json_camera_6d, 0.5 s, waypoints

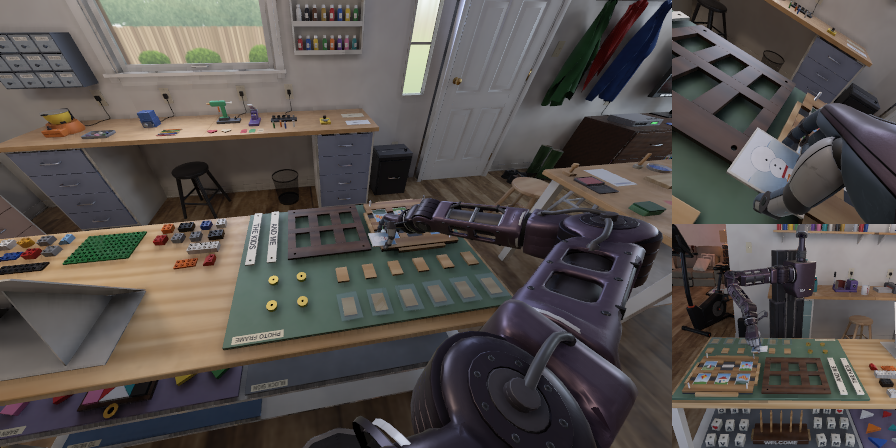R 145 43 697, -25 73 63, -16 -67 72, 35, tips 12 6 105, 12 72 105, 5 37 57, -8 35 51, -18 34 46. Base. Camera 567, 0 -76 -65
{"arm": {"position": [0.145, 0.043, 0.697], "rotation": [-0.955, -0.073, -0.287, -0.164, -0.675, 0.720], "gripper": 0.035, "thumb": [0.012, 0.006, 0.105], "index": [0.012, 0.072, 0.105], "middle": [0.005, 0.037, 0.057], "ring": [-0.008, 0.035, 0.051], "little": [-0.018, 0.034, 0.046]}, "base": [0.000, 0.000, 0.000]}

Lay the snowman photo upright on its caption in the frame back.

{"arm": {"position": [0.201, 0.016, 0.729], "rotation": [-0.842, -0.508, 0.184, 0.503, -0.612, 0.611], "gripper": 0.021, "thumb": [0.013, 0.009, 0.105], "index": [0.013, 0.069, 0.106], "middle": [0.005, 0.037, 0.058], "ring": [-0.008, 0.035, 0.051], "little": [-0.018, 0.034, 0.046]}, "base": [0.000, 0.000, 0.000]}
